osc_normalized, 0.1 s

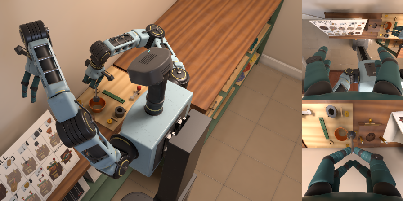R 423 -119 272, 20 1 -98, 0 100 1, 1, tips 19 -8 130, 19 9 131, -19 5 130, -19 -4 131. L 376 211 584, 0 0 -100, 0 -100 0, 112, tips 19 66 131, 19 -66 131, -19 -66 131, -19 66 131. Base. Camera -318 835 1572, 27 -59 -76, -85 -51 9

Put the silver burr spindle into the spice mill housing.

[0.064, 0.127, -0.020, 0.000, 0.000, 0.000, 1.00, 0.000, 0.000, 0.000, 0.000, 0.000, 0.000, 0.000, 0.000, 0.000, 0.000, 0.000, 0.000, 0.001, 0.002, 0.000, 0.000, 0.000, 0.000, -1.00, 0.000, 0.000, 0.000, 0.000, 0.000, 0.000, 0.000, 0.000, 0.000, 0.000, 0.000, 0.000, 0.000, 0.000, 0.000]
